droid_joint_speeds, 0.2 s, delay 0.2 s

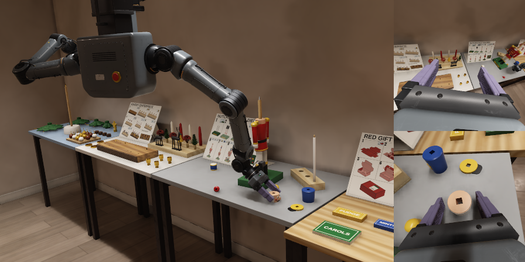R joints 3 59 -60 75 -21 -68 -12, 222 -631 806, -3 -77 -64, -100 4 0, 75. L joints 112 115 -79 121 -61 34 -101, 385 452 1428, 69 -55 -48, -62 -78 0, 94. Torso joints 610. Base. Camera -1369 -1187 1532, 84 49 -23, 49 -87 -7

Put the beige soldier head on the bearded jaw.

[0.01, 0.00, -0.04, 0.00, 0.04, 0.01, -0.02, 0.21, 0.00, 0.00, 0.00, 0.00, 0.00, 0.00, 0.00, 0.00, 0.000, 0.000, 0.000, 0.00]
